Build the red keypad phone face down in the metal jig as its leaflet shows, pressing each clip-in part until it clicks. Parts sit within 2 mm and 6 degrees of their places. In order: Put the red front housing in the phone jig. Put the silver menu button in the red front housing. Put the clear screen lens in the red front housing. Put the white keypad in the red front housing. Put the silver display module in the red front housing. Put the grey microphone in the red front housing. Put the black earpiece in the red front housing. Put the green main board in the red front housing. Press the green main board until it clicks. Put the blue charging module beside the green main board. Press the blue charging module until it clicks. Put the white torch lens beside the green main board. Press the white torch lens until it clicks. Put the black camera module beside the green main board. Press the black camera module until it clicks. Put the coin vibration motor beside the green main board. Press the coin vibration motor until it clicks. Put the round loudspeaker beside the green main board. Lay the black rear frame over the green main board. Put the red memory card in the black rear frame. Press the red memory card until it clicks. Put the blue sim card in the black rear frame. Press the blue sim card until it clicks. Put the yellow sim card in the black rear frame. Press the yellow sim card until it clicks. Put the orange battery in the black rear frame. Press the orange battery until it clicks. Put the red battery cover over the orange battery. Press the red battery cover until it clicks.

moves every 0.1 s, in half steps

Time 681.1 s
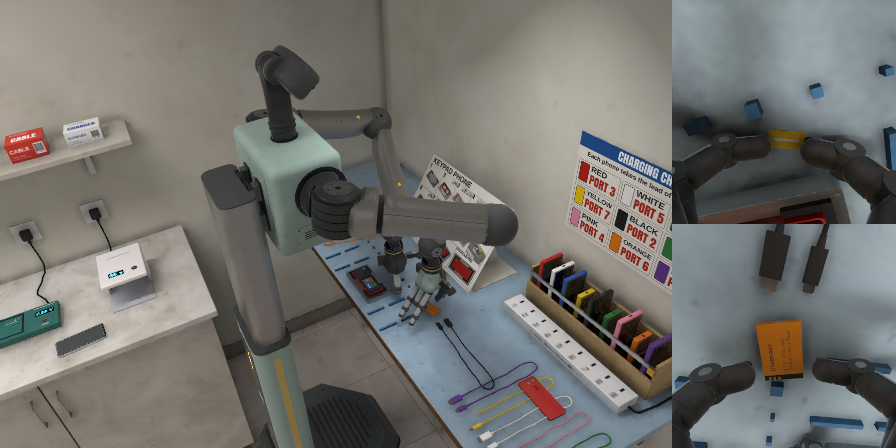C536 R544798540500600500421500439038t500471629i523603629m500527631r477600631e570684484 L519805570500600501506501400019t500520629i523401632m500484631r477398629e512685626

L498506504i500501501r500506505
L496502503t500498500i500504503r500506505
L497496501i500506505r500506504
L497490501i500505504r500506505
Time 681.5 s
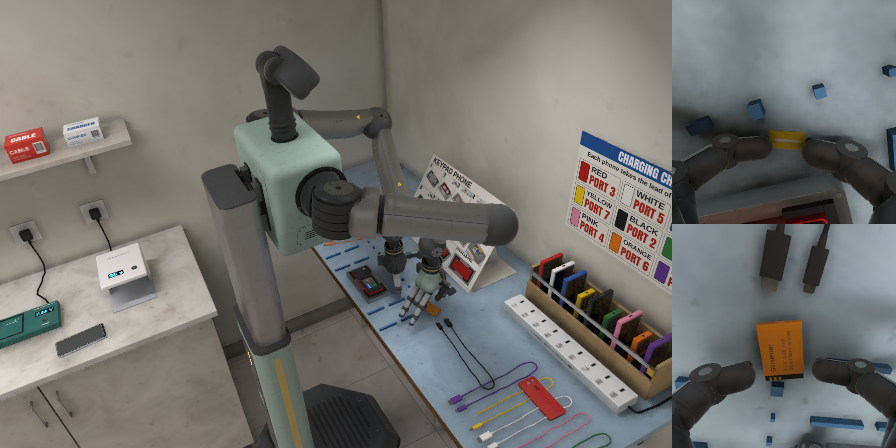C536 R544798540500600500421500439038t500471629i523603629m500527631r477600631e570684484 L519805570500600501506501400019t500521628i523402633m500484630r477402633e512685626

L498480499i500505503m500503499r500506504
L497472501i500503502r500504503
L497480501i500502502r500503502
Li500502501
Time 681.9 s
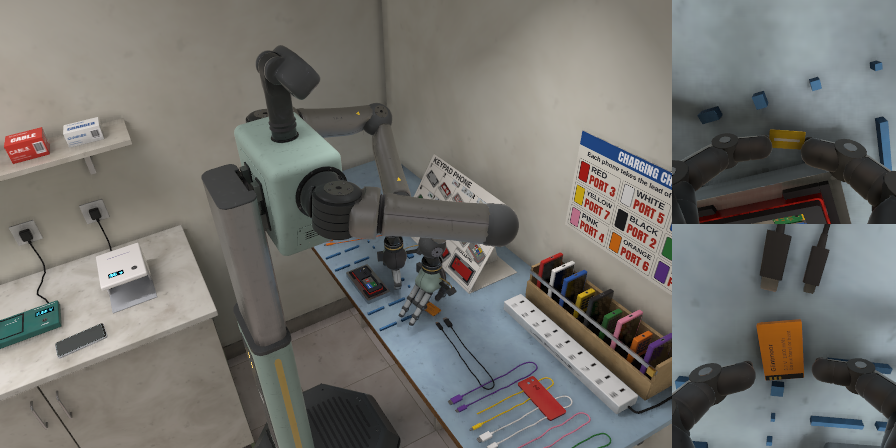C536 R544798540500600500421500439038t500471629i523603629m500527631r477600631e570684484 L519801570500600501506501400019t500521628i523407637m500484631r477408638e512682627

hold
Li500499499
Li500501500
hold
L496498500
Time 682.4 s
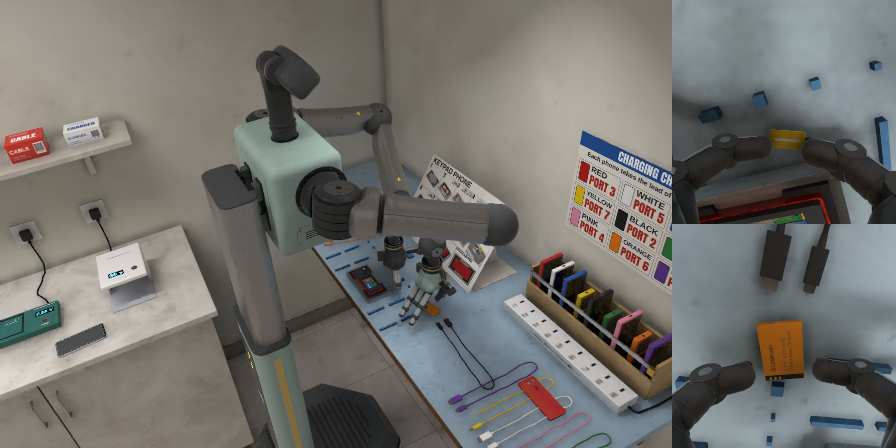C536 R544798540500600500421500439038t500471629i523603629m500527631r477600631e570684484 L519801570500600501506501400019t500521629i523410638m500484631r477409638e512682627

L494488499i500499500
L494476499i500498499r500499499
L489472499i500498499
L483476498500498500500t500498500i500498499r500498499
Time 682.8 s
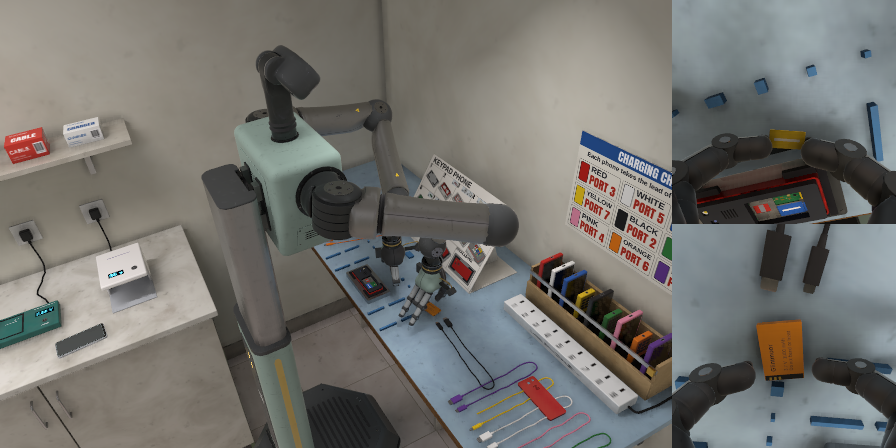C536 R544798540500600500421500439038t500471629i523603629m500527631r477600631e570684484 L517796570500600501506501400019t500521629i523408637m500484631r477409637e512680628

L478482499500488500500r500498499
L470490497500480500500r500498499
L466496495498476499500i500499499
L466500495498476499500m500502499r500499499
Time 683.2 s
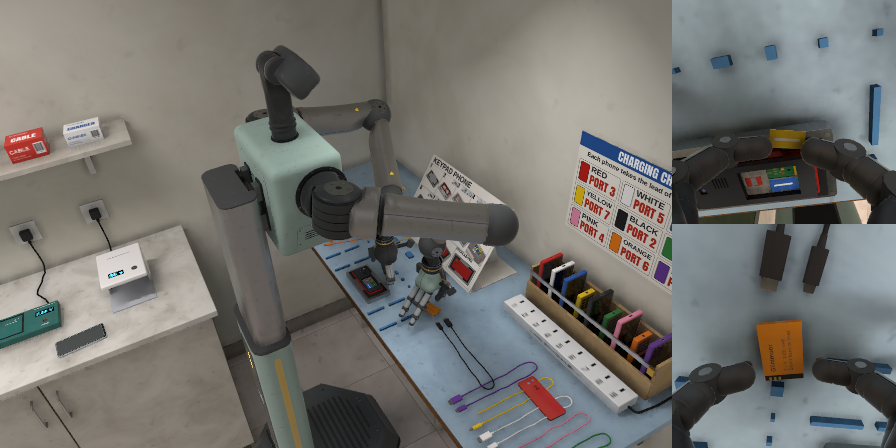C536 R544798540500600500421500439038t500471629i523603629m500527631r477600631e570684484 L511795569500600500521500402019t500521629i523406636m500484631r477406636e512680630

L466502495500478500500
L464502495500478500500
L466500495500478500500
L466500495500480500500
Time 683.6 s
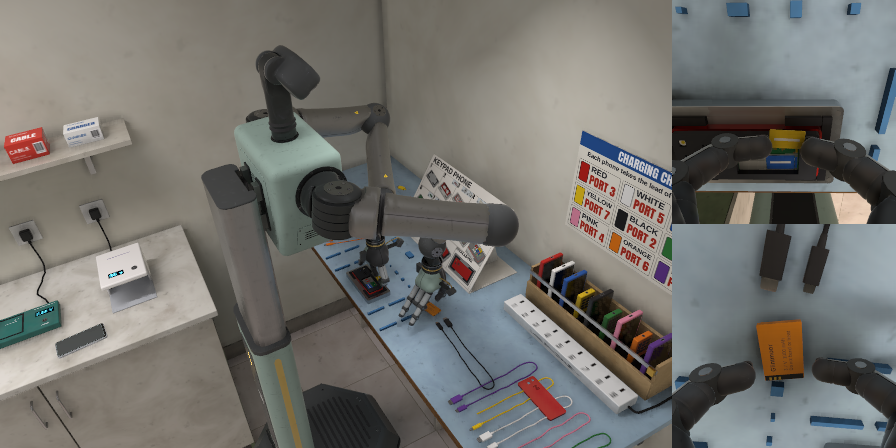C536 R544798540500600500421500439038t500471629i523603629m500527631r477600631e570684484 L505795568500600500535500406019t500521629i523406636m500484631r477406636e511683630

L471504496500484500500
L476506498500490500500
L485502499500496500500
hold
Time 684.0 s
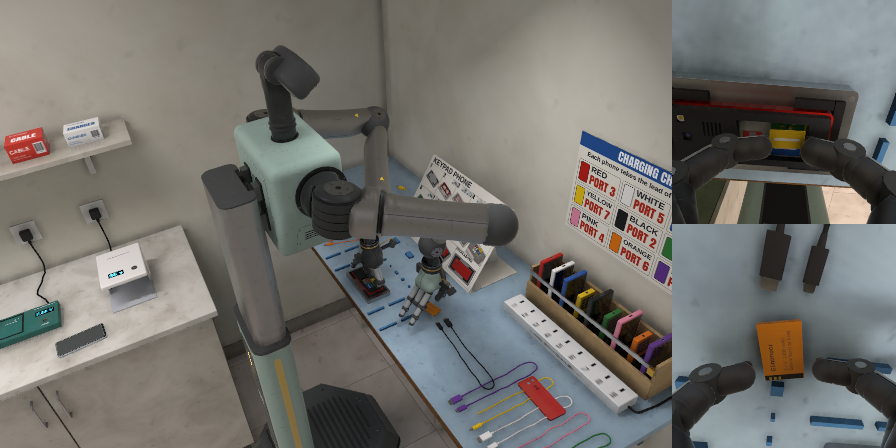C536 R544798540500600500421500439038t500471629i523603629m500527631r477600631e570684484 L500796568500600500543500410019t500521629i523406636m500484631r477406636e510686630

hold
hold
L496506500
L496510500
L496506500
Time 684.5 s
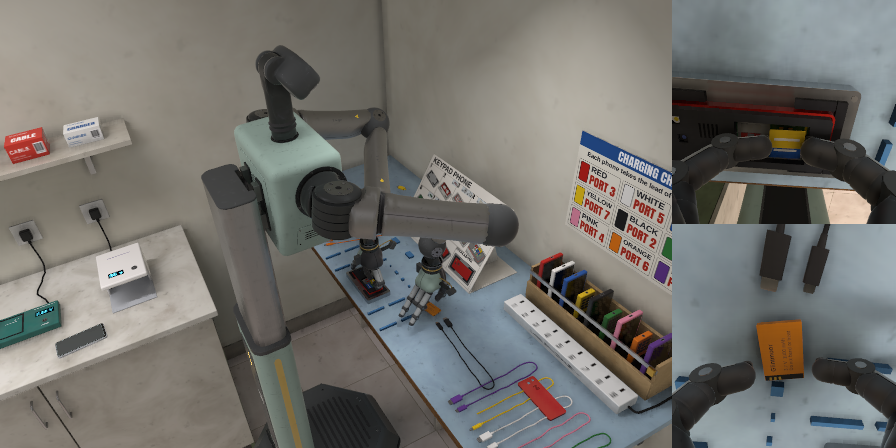C536 R544798540500600500421500439038t500471629i523603629m500527631r477600631e570684484 L500797567500600500543500410019t500521629i523406636m500484631r477406636e510687630

hold
hold
L497502501
L497504501
L497504501
